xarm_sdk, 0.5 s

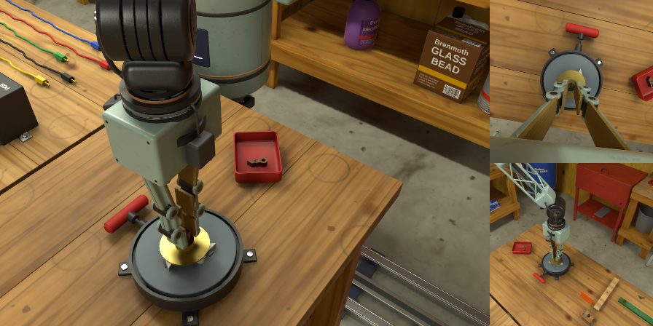R 683 508 96, 0 0 -100, -100 -7 0, 16. Camera 963 853 660, -55 -45 -70, -62 78 -1
arm.set_servo_cartesian([683.0, 508.1, 95.7, -180.0, -0.2, -86.1])
arm.set_gripper_position(77)

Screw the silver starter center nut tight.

arm.set_servo_cartesian([683.0, 508.0, 95.8, -180.0, -0.1, -114.1])
arm.set_gripper_position(126)
